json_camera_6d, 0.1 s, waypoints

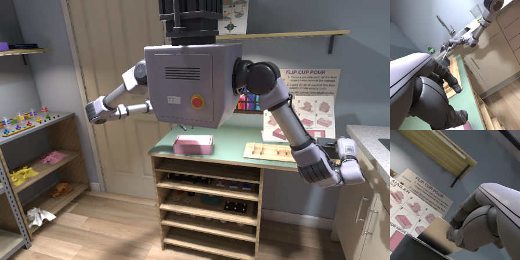R 695 70 1168, 28 -4 96, 4 -100 -6, 0, tips 15 42 123, 21 53 125, 5 52 125, -12 41 57, -27 38 53. L -33 -15 1264, 37 90 25, -89 27 35, 17, tips 15 -24 124, 22 -68 125, 5 -44 74, -11 -40 66, -27 -38 60. Base. Camera 1448, -4 -93 -36
{"right": {"position": [0.695, 0.070, 1.168], "rotation": [-0.959, -0.058, 0.277, 0.043, -0.997, -0.059], "gripper": 0.000, "thumb": [0.015, 0.042, 0.123], "index": [0.021, 0.053, 0.125], "middle": [0.005, 0.052, 0.125], "ring": [-0.012, 0.041, 0.057], "little": [-0.027, 0.038, 0.053]}, "left": {"position": [-0.033, -0.015, 1.264], "rotation": [-0.250, 0.351, -0.902, -0.894, 0.274, 0.354], "gripper": 0.017, "thumb": [0.015, -0.024, 0.124], "index": [0.022, -0.068, 0.125], "middle": [0.005, -0.044, 0.074], "ring": [-0.011, -0.040, 0.066], "little": [-0.027, -0.038, 0.060]}, "base": [0.000, 0.000, 0.000]}

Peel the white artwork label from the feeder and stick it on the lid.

{"right": {"position": [0.690, 0.061, 1.153], "rotation": [-0.957, -0.068, 0.281, 0.054, -0.997, -0.057], "gripper": 0.000, "thumb": [0.017, 0.056, 0.118], "index": [0.020, 0.044, 0.122], "middle": [0.005, 0.045, 0.121], "ring": [-0.011, 0.042, 0.057], "little": [-0.027, 0.039, 0.052]}, "left": {"position": [-0.033, -0.014, 1.263], "rotation": [-0.263, 0.348, -0.900, -0.890, 0.273, 0.366], "gripper": 0.018, "thumb": [0.015, -0.024, 0.125], "index": [0.023, -0.068, 0.125], "middle": [0.005, -0.043, 0.075], "ring": [-0.011, -0.041, 0.066], "little": [-0.027, -0.038, 0.060]}, "base": [0.000, 0.000, 0.000]}
